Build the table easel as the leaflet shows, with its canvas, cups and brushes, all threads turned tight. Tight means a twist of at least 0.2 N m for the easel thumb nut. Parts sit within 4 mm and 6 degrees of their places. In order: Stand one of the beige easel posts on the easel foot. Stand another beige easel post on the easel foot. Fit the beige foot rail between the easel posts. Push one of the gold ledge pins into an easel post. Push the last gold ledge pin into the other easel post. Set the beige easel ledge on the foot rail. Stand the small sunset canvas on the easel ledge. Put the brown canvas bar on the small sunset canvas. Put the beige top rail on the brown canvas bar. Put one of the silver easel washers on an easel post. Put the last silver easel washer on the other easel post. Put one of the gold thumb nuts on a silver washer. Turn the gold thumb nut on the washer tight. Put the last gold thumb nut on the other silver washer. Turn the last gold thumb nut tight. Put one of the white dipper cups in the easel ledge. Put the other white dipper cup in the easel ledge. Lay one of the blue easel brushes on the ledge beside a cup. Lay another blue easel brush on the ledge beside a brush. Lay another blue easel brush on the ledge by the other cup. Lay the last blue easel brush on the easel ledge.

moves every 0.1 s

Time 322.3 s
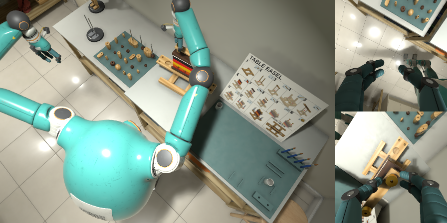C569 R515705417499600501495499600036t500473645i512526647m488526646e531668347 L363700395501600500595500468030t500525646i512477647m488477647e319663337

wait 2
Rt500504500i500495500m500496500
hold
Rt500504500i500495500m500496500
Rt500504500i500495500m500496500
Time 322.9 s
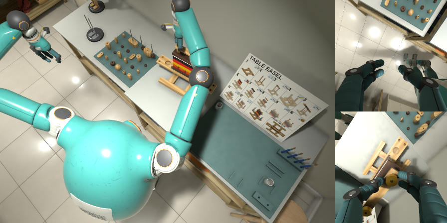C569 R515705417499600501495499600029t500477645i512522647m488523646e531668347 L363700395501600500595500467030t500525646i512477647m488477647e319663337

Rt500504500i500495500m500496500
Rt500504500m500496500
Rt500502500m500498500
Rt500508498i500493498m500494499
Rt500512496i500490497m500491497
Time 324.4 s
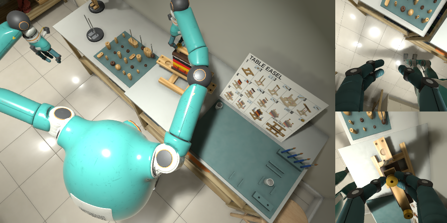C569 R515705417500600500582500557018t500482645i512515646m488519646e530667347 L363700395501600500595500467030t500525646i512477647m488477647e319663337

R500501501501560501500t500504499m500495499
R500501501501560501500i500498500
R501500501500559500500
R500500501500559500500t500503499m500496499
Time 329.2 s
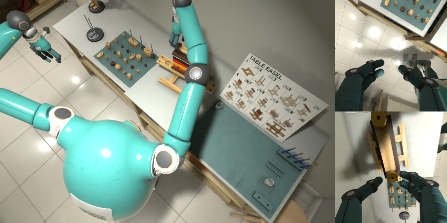C569 R516702418499600500439499421036t500473645i512526647m488526647e527663347 L363700395501600500595500467030t500525646i512477647m488477647e319663337

R498500501499440500500
R499500501499441500500
R499500500500441500500
R499500500500441499500
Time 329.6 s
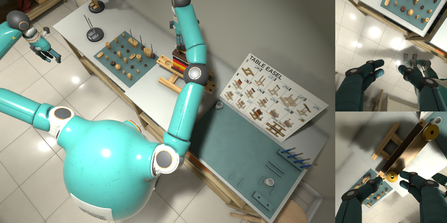C569 R516702418499600500522500402036t500473645i512526647m488526647e526664347 L363700395501600500595500467030t500525646i512477647m488477647e319663337

R499500500500440499500
R498500500500440500500
R499500499499441500500
R499500499499441500500
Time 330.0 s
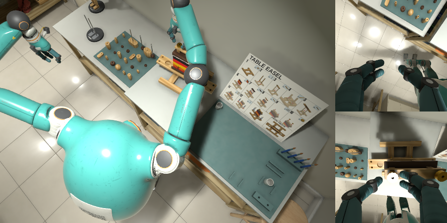C569 R515702418500600500584500445036t500473645i512526647m488526647e526665348 L363700395501600500595500467030t500525646i512477647m488477647e319663337

R499500499500440500500
R500500498500440500500
R501500498500440499500
R500500499500441499500
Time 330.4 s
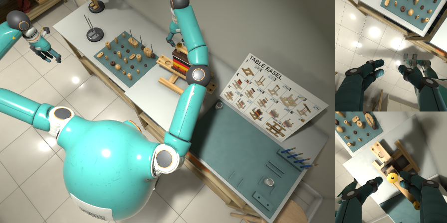C569 R515702417500600501591500541036t500473645i512526647m488526647e528665347 L363700395501600500595500467030t500525646i512477647m488477647e319663337

R500501499499441500500
R501503499499440500500
R501506499500440500500
R501508500500441500500
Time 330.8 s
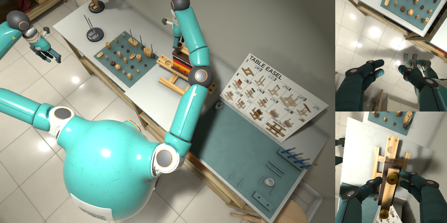C569 R515704417499600501537499593036t500473645i512526647m488526647e531667347 L363700395501600500595500467030t500525646i512477647m488477647e319663337

R501507500500454499500
R500503500500477500500e502499499
hold
hold
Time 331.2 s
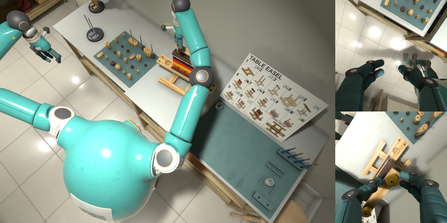C569 R515705417499600501495499600036t500473645i512526647m488526647e532668347 L363700395501600500595500467030t500525646i512477647m488477647e319663337

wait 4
Rt500505500i500495500m500495500
hold
Rt500505500i500495500m500495500
Rt500505500i500495500m500495500
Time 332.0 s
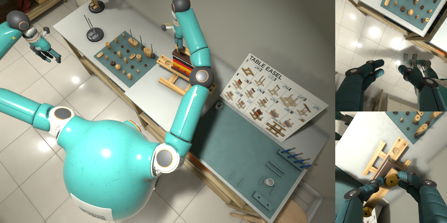C569 R515705417499600501496499600029t500477645i512523647m488522647e532668347 L363700395501600500595500467030t500525646i512477647m488477647e319663337

Rt500503499i500498499m500498499
Rt500511497i500492498m500492498
Rt500518493i500486495m500486495
Rt500516494m500487496
Rt500512495i500492497
Rt500509497i500495499m500489497
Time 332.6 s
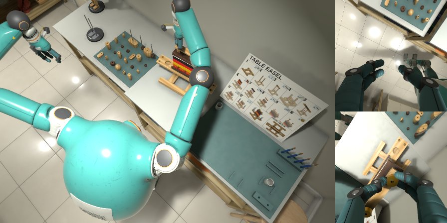C569 R515705417499600501496499600016t500483644i512515645m488519646e532668347 L363700395501600500595500467030t500525646i512477647m488477647e319663337

R500500500500513500500t500506498i500498500m500493498
R500500501500536500500t500505498
R500500501500553500500t500504499i500499500
R500501501500559500500t500504499m500494499
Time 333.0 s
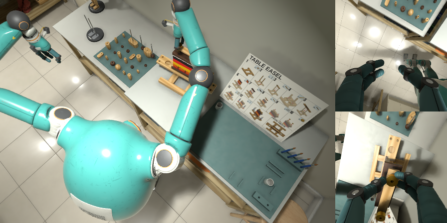C569 R515705417499600501540499592017t500483645i512515646m488519646e531667347 L363700395501600500595500468030t500525646i512477647m488477647e319663337

R500501501500559500500t500504499i500499500
R500501501500559501500t500504499m500495499
R500501501500560501500t500503499i500500499
R501501501500560500500i500501500
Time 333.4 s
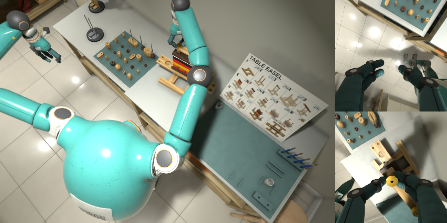C569 R515705417499600500596501527018t500482645i512515646m488519647e530667347 L363700394501600500595500467030t500525646i512477647m488477647e319663337

R501502501500560500500
R501501501500560500500i500499500
R501501501500559500500t500504499i500497500
R501501501500559500500m500495499
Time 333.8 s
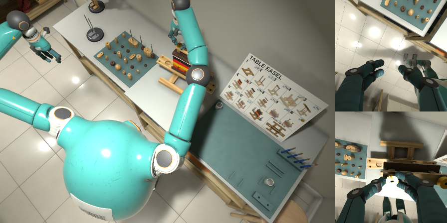C569 R516706418499600499588500452018t500482645i512517646m488518646e528666348 L363700394501600500595500467030t500525646i512477647m488477647e319663337

R501500501501560500500
R501500501500560500500e499495498
R501501500500559500500t500503499i500498499m500496499
R501501500500559500500t500502499i500499499m500497499
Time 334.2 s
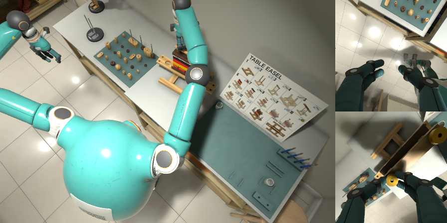C569 R516706418499600499508499400018t500482645i512516646m488518647e528665347 L363700395501600500595500468030t500525646i512477647m488477647e319663337

R501501500500559500500i500500499m500498499
R501500499500560500500t500501500
R501500499500560500500t500503499i500499500m500497499
R501500499501560500500i500498500m500496499
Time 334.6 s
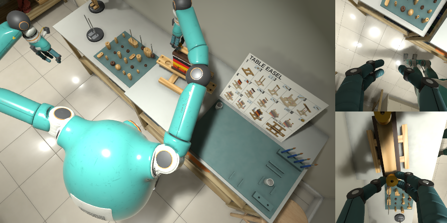C569 R516706418498600499436498423018t500482645i512517646m488518646e528664347 L363700395501600500595500467030t500525646i512477647m488477647e319663337

R501500499501560500500t500504499
R501501499500560501500
R500501499500559501500
R500500499500559500500t500503499
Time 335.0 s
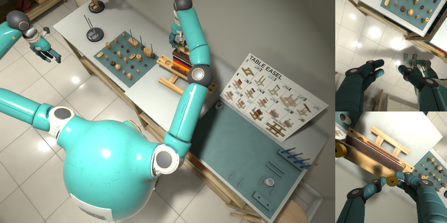C569 R517706417498600500401497512018t500482645i512516646m488518646e530663345 L363700394501600500595500467030t500525646i512477647m488477647e319663337

R500500499500560500500
R499501499500560500500t500502500i500499500
R499501499500546500500m500497499e499493496
R500500499500523500500
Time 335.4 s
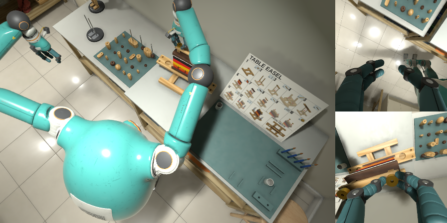C569 R516706417498600501440498580018t500482645i512516646m488518646e530660344 L363700395501600500595500467030t500525646i512477647m488477647e319663337

Rt500502499
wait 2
Rt500501500i500499500m500499500
Rt500500501i500501500m500500501
Rt500498500i500502500m500502500
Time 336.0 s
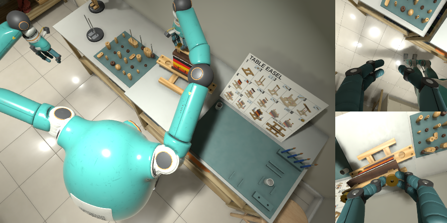C569 R516706417498600501445498583019t500481646i512517646m488519647e530660344 L363700395501600500595500468030t500525646i512477647m488477647e319663337

Rt500497500i500503500m500503500
Rt500496500i500504500m500504499
Rt500492500i500508500m500507500
Rm500505500
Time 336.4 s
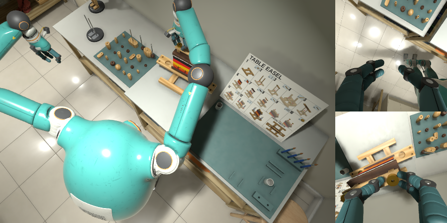C569 R516706417498600501445498583030t500476646i512523646m488524647e530660344 L363700395501600500595500467030t500525646i512477647m488477647e319663337

hold
hold
hold
R500499500
R500497500
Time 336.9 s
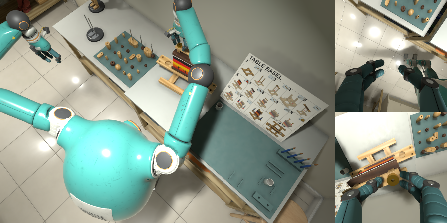C569 R516705417498600501445498583036t500472646i512526646m488526647e530660344 L363700395501600500595500467030t500525646i512477647m488477647e319663337

R500495500
R500494500
R500494501500488500500
R500495501500466500500
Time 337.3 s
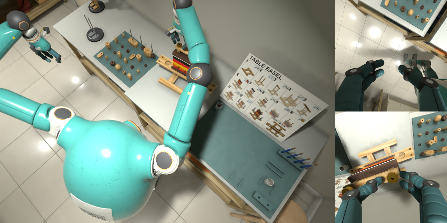C569 R516703417498600501434498575036t500472646i512526646m488526647e528659344 L363700395501600500595500467030t500525646i512477647m488477647e319663337

R501498501500450500500
R501500501500445500500
R501500501500444499500
R500499501500444499500
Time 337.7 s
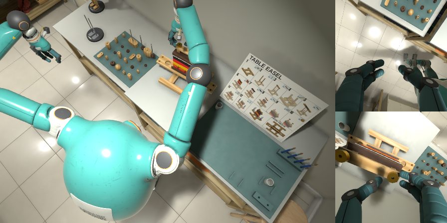C569 R517703417498600501401498514036t500472646i512526646m488526647e528661345 L363700395501600500595500467030t500525646i512477647m488477647e319663337

R499500501500444500500
R499500501500444500500
R500500501500444500500
R500500501500444500500
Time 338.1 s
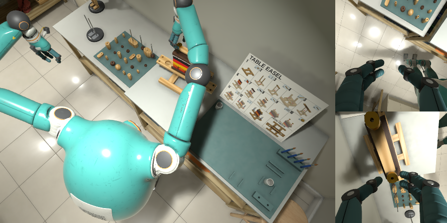C569 R517703418497600500430498428036t500472646i512526646m488526647e527663346 L363700395501600500595500467030t500525646i512477647m488477647e319663337

R499500501500444499500
R498500501500443499500
R498500501500443500500
R499500500500444500500
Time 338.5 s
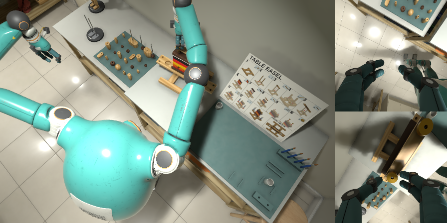C569 R516703418498600500497500400036t500472646i512526646m488526647e526664347 L363700395501600500595500467030t500525646i512477647m488477647e319663337

R499500500500444499500
R499500500500444499500
R498500500500444500500
R499500499500444500500
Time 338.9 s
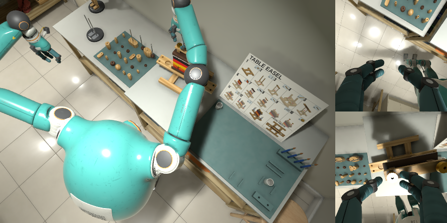C569 R516703418499600500578501438036t500472646i512526646m488526647e527665347 L363700395501600500595500467030t500525646i512477647m488477647e319663337

R500500499500444500500
R500500499500444500500
R500500499500444499500
R500500499500444499500
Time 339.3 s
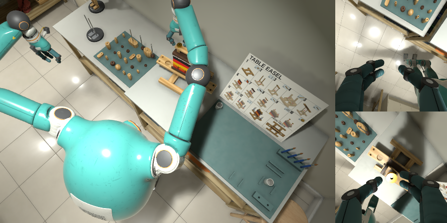C569 R516702417499600501599500516036t500472646i512526646m488526647e528665347 L363700395501600500595500467030t500525646i512477647m488477647e319663337

R500501499500444500500
R500504499500444500500
R501506499500444500500
R501507499500444499500
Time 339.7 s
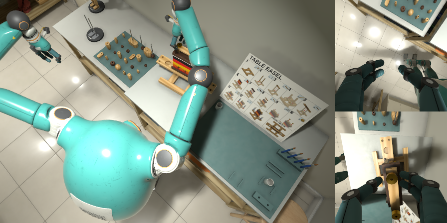C569 R516704417499600501563500578036t500472646i512526646m488526647e530667347 L363700395501600500595500467030t500525646i512477647m488477647e319663337

R501506499500456500500
R500504500500478500500
hold
hold
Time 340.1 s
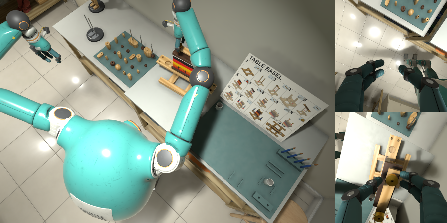C569 R516706417499600501527499596036t500472646i512526646m488526647e532668347 L363700395501600500595500468030t500525646i512477647m488477647e319663337

hold
Rt500505500i500496500m500495500
hold
Rt500505500i500496500m500495500
Rt500505500i500496500m500495500
